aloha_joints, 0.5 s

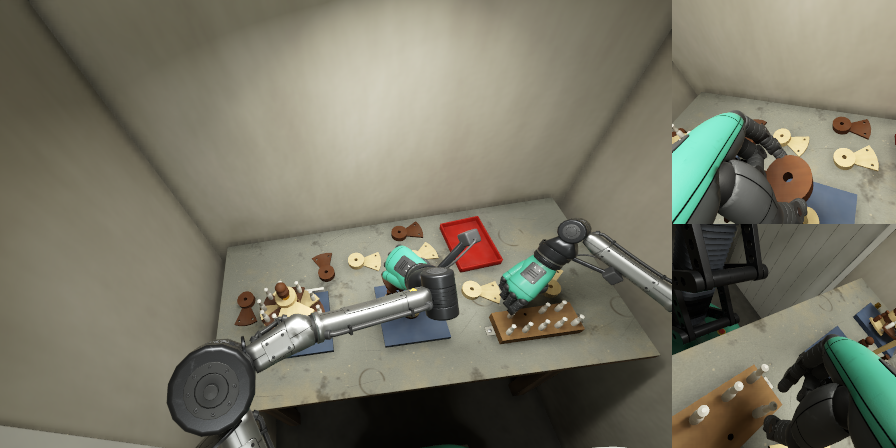R joints 75 59 -67 90 116 -94 -83, 444 -242 948, -5 -2 -100, -42 91 0, 15, tips 15 26 124, 15 67 125, 7 43 74, -10 41 66, -21 39 60. L joints 131 26 -109 112 73 -78 134, 508 1 1096, 26 -34 -91, -79 -61 0, 27, tips 15 -19 124, 14 -76 125, 6 -45 63, -10 -43 56, -22 -42 51. Torso joints 259. Base. Camera 158 139 1741, 62 2 -79, -11 -99 -12
[2.280, 0.454, -1.896, 1.958, 1.279, -1.364, 2.335, 0.28, 0.015, -0.019, 0.124, 0.014, -0.076, 0.125, 0.006, -0.045, 0.063, -0.010, -0.043, 0.056, -0.022, -0.042, 0.051, 1.304, 1.021, -1.172, 1.562, 2.026, -1.637, -1.450, 0.15, 0.015, 0.026, 0.124, 0.015, 0.067, 0.125, 0.007, 0.043, 0.074, -0.010, 0.041, 0.066, -0.021, 0.039, 0.060, 0.259, 0.000, 0.000, 0.000]

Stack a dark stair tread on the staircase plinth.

[2.239, 0.446, -1.919, 1.978, 1.230, -1.344, 2.357, 0.12, 0.016, -0.042, 0.119, 0.017, -0.053, 0.120, 0.006, -0.044, 0.063, -0.010, -0.044, 0.055, -0.021, -0.042, 0.051, 1.246, 1.010, -1.186, 1.544, 1.993, -1.587, -1.495, 0.05, 0.015, 0.031, 0.124, 0.015, 0.063, 0.125, 0.007, 0.043, 0.074, -0.010, 0.041, 0.066, -0.021, 0.040, 0.059, 0.259, 0.000, 0.000, 0.000]
